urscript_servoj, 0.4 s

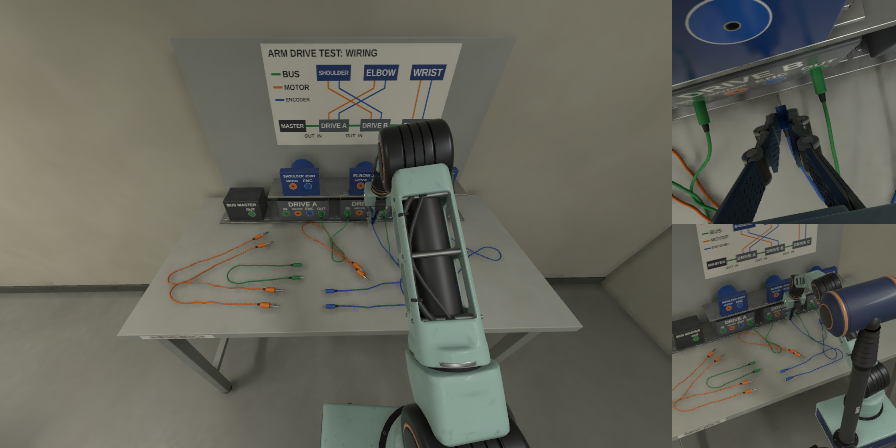R joints -10 49 -13 78 17 38 -13, 703 27 60, 29 2 -96, 6 -100 0, 11. Torso joints 321. Base. Camera 3 139 663, 74 3 -67, 4 -100 0
servoj([-0.1799, 0.8567, -0.2325, 1.3666, 0.2988, 0.6565, -0.2208])
rq_move(234)
set_torso([0.321])
set_base([0.000, 0.000, 0.0000])

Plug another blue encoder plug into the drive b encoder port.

servoj([-0.1843, 0.8728, -0.2425, 1.3223, 0.2898, 0.6848, -0.2075])
rq_move(255)
set_base([0.000, 0.000, -0.0001])
